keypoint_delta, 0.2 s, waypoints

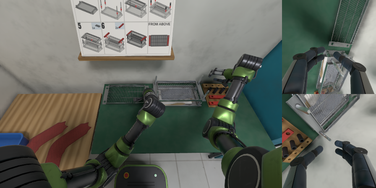R 467 598 551, -35 74 58, -74 -59 31, 30, tips 0 -24 146, 12 23 147, -12 23 146. L 35 663 413, -5 93 37, -14 -37 92, 22, tips 0 20 146, 12 -18 147, -12 -19 146. Base. Head 0 55. Camera 1626, 0 82 57, 100 0 0

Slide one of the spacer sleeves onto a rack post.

R513525467491466544517436553t500500500i500500500m500500500 L460498505499498504501502496t500500500i500500500m500500500 B500500500
